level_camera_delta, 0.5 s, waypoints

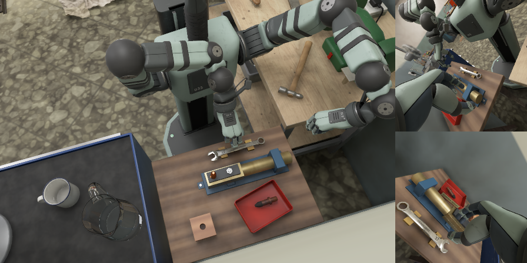R 61 795 340, -1 100 -1, 26 -1 -96, 29, tips 13 18 105, 20 60 105, 5 60 106, -8 34 56. L 307 745 337, -1 100 1, 100 1 -7, 22, tips 12 -15 104, 13 -63 106, 5 -37 62, -8 -34 55. Base. Camera 937, -6 91 41, 100 6 0

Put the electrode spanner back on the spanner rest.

R435464474500500500501t499500500i500500500m500500500r500500500 L498500499t500500500m500501500r500500500 B500500500
